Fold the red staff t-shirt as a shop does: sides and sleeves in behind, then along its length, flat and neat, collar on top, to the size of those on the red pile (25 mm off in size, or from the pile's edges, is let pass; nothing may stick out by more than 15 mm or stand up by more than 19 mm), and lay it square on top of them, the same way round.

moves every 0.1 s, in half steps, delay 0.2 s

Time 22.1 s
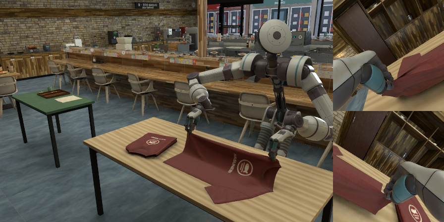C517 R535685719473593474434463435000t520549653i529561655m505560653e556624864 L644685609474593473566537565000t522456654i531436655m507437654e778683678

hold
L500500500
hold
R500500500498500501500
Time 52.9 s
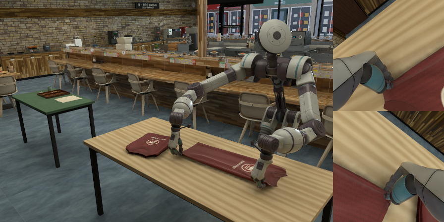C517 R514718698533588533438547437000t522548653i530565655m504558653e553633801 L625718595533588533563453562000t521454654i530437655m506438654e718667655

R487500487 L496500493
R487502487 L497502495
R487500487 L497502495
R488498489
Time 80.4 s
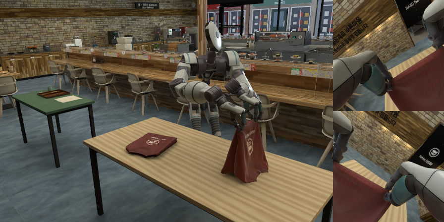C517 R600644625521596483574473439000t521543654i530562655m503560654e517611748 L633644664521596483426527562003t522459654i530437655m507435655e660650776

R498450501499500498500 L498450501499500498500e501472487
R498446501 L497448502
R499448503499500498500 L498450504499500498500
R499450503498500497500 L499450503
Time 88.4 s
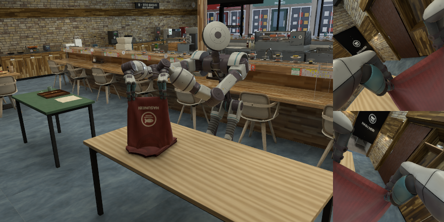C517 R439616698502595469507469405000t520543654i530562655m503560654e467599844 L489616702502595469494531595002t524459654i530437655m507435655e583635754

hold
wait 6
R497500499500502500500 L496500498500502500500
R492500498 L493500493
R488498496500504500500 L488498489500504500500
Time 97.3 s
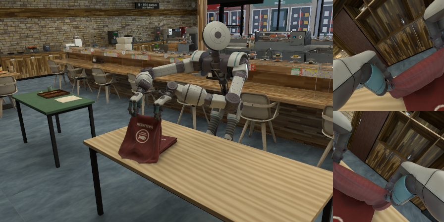C517 R434658744485596475452471417000t520543653i530562655m503561654e451612895 L478658718485596475547530583002t524459654i530437655m507436655e611643741

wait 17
R502504503498500501500 L502502503
R505508508 L505506508497500499500
R508512516497500502500 L510512515496500501500
R510514520497500502500 L510516520497500502500
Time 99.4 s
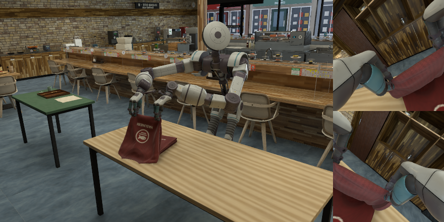C517 R435659744485596475452471417000t520543653i530562655m503561654e451613896 L478659719485595474548530583002t524459654i530437655m507436655e612644741

R514520525495500503500 L514520525497500502500
R516522528495500503500e500510533 L516524528495500503500
R519530533494500502500e502514539 L519530533493500504500
R520532537492500503500e502518544 L521534536493500504500
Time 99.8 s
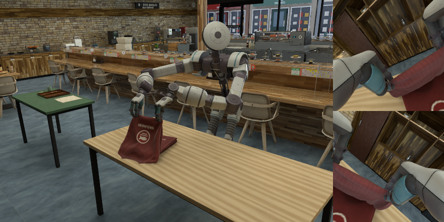C517 R437662748483594472453467418000t520543653i530562655m503561654e451616902 L481662723484594472547533582002t524459654i530437655m507436655e615648742

R522538538493500504500e505522544 L522536538492500503500e522524505
R521538539493500504500e507524543 L522538538492500503500
R521536536492500503500e507524541 L520534537493502504500
R521538536492500503500e507524541 L521540536495500503500
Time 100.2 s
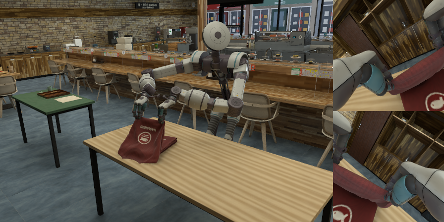C517 R441670756481593467454462420000t520543653i530562655m503561654e452620911 L485670730481592466546539580002t524459654i530437655m507436655e620653743

R523538535493500504500e508524538 L521540536494500502500
R521536536493500504500e511522538 L521536536492500503500
R521540536493500504500e511522536 L521538536493500504500
R518540536493500504500 L521538536493500504500
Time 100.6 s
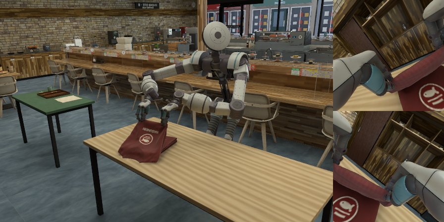C517 R446678764478590462455456422000t520543653i530562655m503561654e454625919 L490679739478590461545545577002t524459654i530437655m507436655e624659746

R520540535492500503500 L520540535492500503500
R520538535492500503500 L520540535492500503500
R521540536493500504500 L520540535493500504500e516524513
R518540536492500505500 L520540535493500504500e516522513
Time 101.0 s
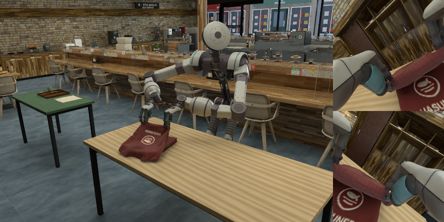C517 R450687771476587457456450425000t520543653i530562655m503561654e456630927 L494686746475587457543550575002t524459654i530437655m507436655e628665749

R520540535492500505500 L520540535493500504500e515522516
R520542535493500504500 L520542535492500503500e515524519
R519542533493500504500 L519544533492500503500e514526517
R518542531493500504500 L518540531493500504500e514524517
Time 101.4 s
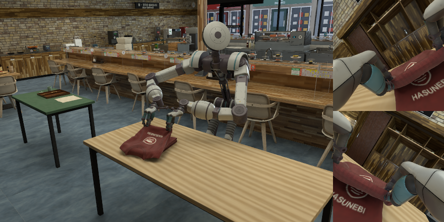C517 R454694778473584453458445427000t520543653i530562655m503561654e460635934 L497694752473584453542554573002t524459654i530437655m507436655e632670753

R517538530495500503500 L517538530495500503500e513522516
R515532526494500502500 L515530526495500503500e510518515
R513528523 L514528522497500502500e509516513
R510520520497502502500 L511520517497500502500e507512510
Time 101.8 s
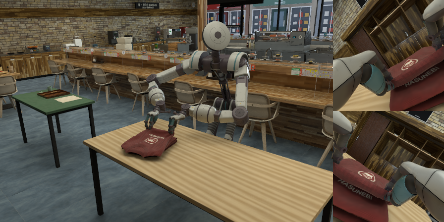C517 R458702784471581449460441430000t520544653i530562655m503561654e463639939 L501702759470581449541559570002t524459654i530437655m507436655e634675756

R509514513497502502500 L509516513e503508508
R507512510498500501500 L508514512497500499500
R503506505
hold
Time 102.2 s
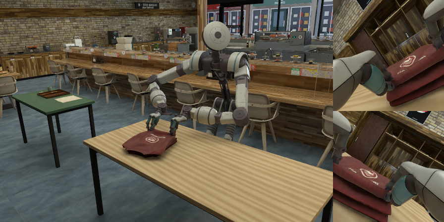C517 R460706787469579447460439432000t520544653i530562655m503561654e464641941 L503706762469579447540561569002t524459654i530437655m507436655e635677758

L500500500
hold
hold
hold
R498500501
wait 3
Rt505535485i498480490m503492494 Lt501465485i498523489m499509494
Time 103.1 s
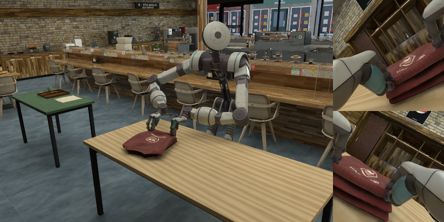C517 R460707788470579447460439431000t520544653i530562655m503561654e464641941 L503707762469579447540561568002t524459654i530437655m507436655e635677758

R499500503t503513495i500504500m502506499 Lt499486494i499502497m499494498
Rt502489499i499523501m500525501 L501500502t497510499i500479500m499482500
Rt501478500i499530500m501528501 Lt497519500i500473500m500478500
Rt500473501i499527498m502523500 Lt498523501i500474499m500480500
Rt499486501i500513499 Lt499514501i500486499m500487500
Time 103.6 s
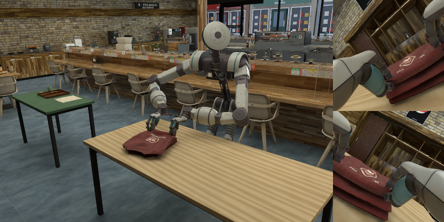C517 R460707788469579447460439432026t522536652i530582655m504583655e464641942 L504707763469579447540561568026t522466653i530419655m506419654e635677758

Ri500503500m501504500 Lt500511500i500496499m500494500
Rt500501500 Lt500507500
L499502498
Ri500499500
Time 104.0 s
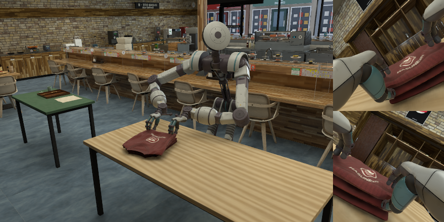C517 R460707788469579447460439432051t521522653i530594655m506594655e464641942 L504706763469579447540561568053t521480653i530406654m506407654e635677758

Lt500498500
R501498502 L501498502t500496500
hold
R501498502 L501498502t500497500
R501498502 L501498502
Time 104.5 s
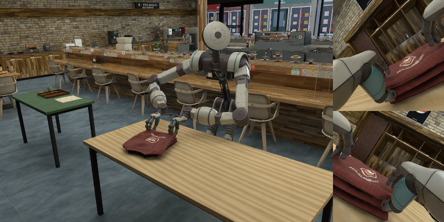C517 R460706789469579447460439432050t521523653i530593655m506594655e464640942 L504706763469579447540561568053t521479653i530406654m506407654e635677758

R502498503 L501498502
R502498503 L502498503
R502498503 L502498503
R502496503 L502496503
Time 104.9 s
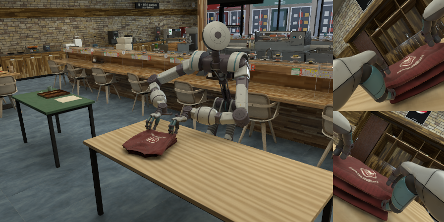C517 R460706789469579447460439432050t521523653i530593655m506594655e464640942 L504706763469579447540561568051t521477653i530406654m506407654e635677758

R502496503 L502496503
R502496503 L503496505
R503496505 L502496506
R503496508 L503494508
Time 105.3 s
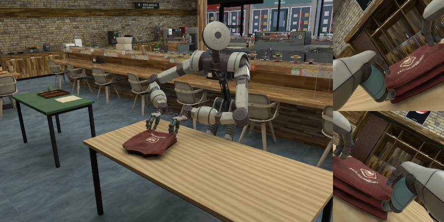C517 R461705790469579447460439432050t521523653i530593655m506594655e464639943 L505705764469579447540561568051t521477653i530406654m506407654e636678758

R504494509 L504494509
R508492512 L507492510
R509488513503500498500 L508488512504500499500
R510484515507500496500 L510484515508500497500e498496497
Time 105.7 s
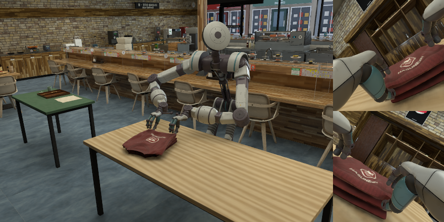C517 R461704791469579447460439432050t521523653i530593655m506594655e464638945 L505704766469579447540561568051t521477653i530406654m506407654e636678759

R510478515507500496500 L511480517507500496500e495494496
R508478516508500497500 L508476516507500496500e493496497
R505476511507500496500 L506474513507500496500e493496497
R503474505508500495500 L503474505508500495500e492494495
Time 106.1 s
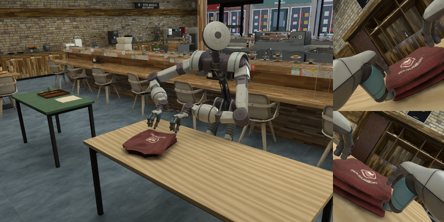C517 R464700795471582451459443429050t521523653i530593655m506594655e463633947 L508700770471582451541557571051t521477653i530406654m506407654e635677758

R500470500510500493500 L502472499510500493500e491490494
R495466496513500494500 L498468494512500492500e489488490
R490464492514500493500 L496464491513500491500e488486489
R489464490513500491500 L497462488513500491500e488484489
